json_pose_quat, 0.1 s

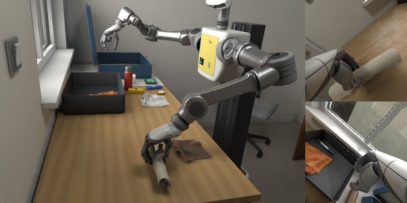R 661 -293 283, 0 -1 -100, 99 10 0, 39, tips 14 23 134, 26 78 135, 7 78 135, -11 43 71. L 586 636 53, 4 1 -100, -100 2 -4, 29, tips 14 -24 135, 26 -68 136, 7 -69 135, -11 -47 60. Base. Camera 794 1342 551, -24 -90 -36, -97 24 5
{"right": {"position": [0.661, -0.293, 0.283], "rotation": [0.001, 0.671, 0.742, -0.002], "gripper": 0.039, "thumb": [0.014, 0.023, 0.134], "index": [0.026, 0.078, 0.135], "middle": [0.007, 0.078, 0.135], "ring": [-0.011, 0.043, 0.071]}, "left": {"position": [0.586, 0.636, 0.053], "rotation": [0.015, -0.699, 0.715, -0.011], "gripper": 0.029, "thumb": [0.014, -0.024, 0.135], "index": [0.026, -0.068, 0.136], "middle": [0.007, -0.069, 0.135], "ring": [-0.011, -0.047, 0.060]}, "base": [0.000, 0.000, 0.000]}

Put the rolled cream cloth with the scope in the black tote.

{"left": {"position": [0.587, 0.631, 0.075], "rotation": [0.014, -0.698, 0.716, -0.011], "gripper": 0.014, "thumb": [0.018, -0.059, 0.124], "index": [0.023, -0.051, 0.130], "middle": [0.006, -0.055, 0.129], "ring": [-0.011, -0.046, 0.060]}}
